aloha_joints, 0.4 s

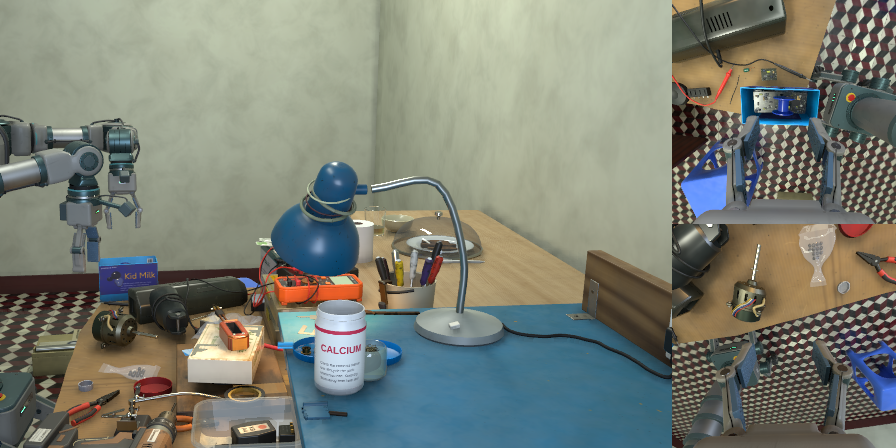R joints 86 78 -68 111 -89 100 -139, 433 -425 875, -1 0 -100, -16 -99 0, 69. L joints 97 28 -85 113 89 -81 5, 442 4 858, 4 -24 -97, -98 -19 1, 59. Torso joints 230. Base. Camera 772 -2019 1323, 11 97 -22, 99 -11 2
[1.690, 0.495, -1.479, 1.972, 1.551, -1.409, 0.096, 0.62, 1.495, 1.368, -1.185, 1.935, -1.555, 1.740, -2.418, 0.72, 0.230, 0.000, 0.000, 0.000]

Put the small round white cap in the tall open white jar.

[1.724, 0.490, -1.465, 1.961, 1.596, -1.427, 0.091, 0.62, 1.381, 1.427, -1.234, 1.762, -1.625, 1.579, -2.553, 0.58, 0.232, 0.000, 0.000, 0.000]
